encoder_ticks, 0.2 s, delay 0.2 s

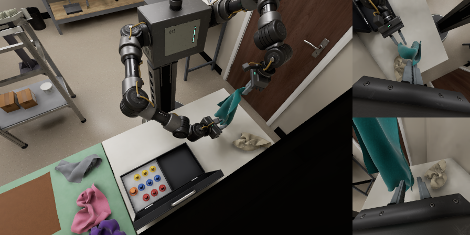R joints 84 26 -114 80 0 34 73, 596 1 1007, -3 93 -38, 100 4 0, 30. L joints 132 0 -138 70 -47 65 38, 585 73 1221, -14 -16 -98, -76 64 0, 2. Torso joints 791. Base. Camera 896 -499 1835, -46 30 -84, 49 87 5
3007,2341,748,2955,2047,2432,2884,30,3550,2047,481,2849,1517,2786,2484,2,791,0,0,2048

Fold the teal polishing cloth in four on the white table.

3006,2341,748,2955,2047,2433,2884,0,3550,2047,481,2849,1518,2786,2483,0,791,0,0,2048
